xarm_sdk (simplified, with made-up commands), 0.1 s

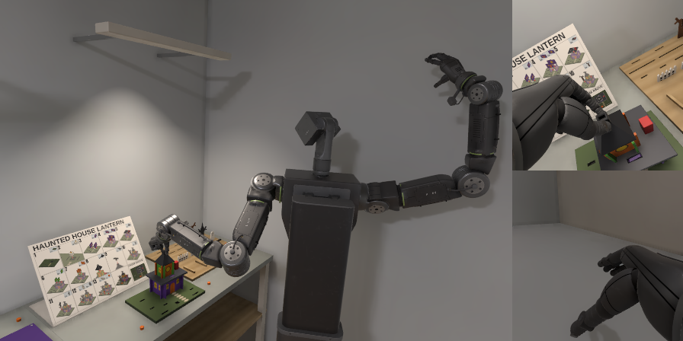R 126 -361 960, 96 28 -6, -8 45 89, 81, tips 13 -10 103, 18 89 104, 3 90 105, -11 90 102, -24 88 86. L 38 602 196, 28 -9 -96, -45 -89 -4, 4, tips 13 -27 105, 13 -52 106, 6 -37 56, -9 -34 50, -18 -34 45. Base. Camera -1123 108 818, 97 11 -21, 12 -99 6
right.set_servo_cartesian([125.8, -361.5, 959.6, 93.7, 26.8, 108.1])
right.set_gripper_position(850)
right.move_thumb(12.6, -10.4, 103.3)
right.move_index(17.7, 89.1, 104.2)
right.move_middle(3.3, 89.7, 105.2)
right.move_ring(-10.5, 90.0, 102.1)
right.move_little(-23.7, 87.9, 85.7)
left.set_servo_cartesian([38.4, 602.4, 195.9, -177.3, -17.0, -27.8])
left.set_gripper_position(47)
left.move_thumb(13.1, -27.4, 105.3)
left.move_index(13.0, -51.8, 106.3)
left.move_middle(5.6, -36.9, 55.5)
left.move_ring(-8.7, -34.4, 49.8)
left.move_little(-18.3, -34.2, 45.2)
base.move(0.0, 0.0, 0.0)

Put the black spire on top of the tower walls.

right.set_servo_cartesian([125.9, -361.0, 959.8, 93.8, 26.8, 108.2])
right.move_index(17.8, 89.0, 104.3)
right.move_middle(3.3, 89.6, 105.3)
right.move_ring(-10.6, 89.9, 102.2)
right.move_little(-23.7, 87.8, 85.8)
left.set_servo_cartesian([38.7, 602.5, 195.5, -177.3, -17.0, -27.8])
left.set_gripper_position(79)
left.move_thumb(13.0, -24.5, 105.3)
left.move_index(12.5, -54.4, 106.3)
left.move_middle(5.5, -36.8, 56.1)
left.move_ring(-8.4, -34.1, 50.4)
left.move_little(-18.0, -34.2, 45.2)
base.move(-0.1, 0.3, 0.0)
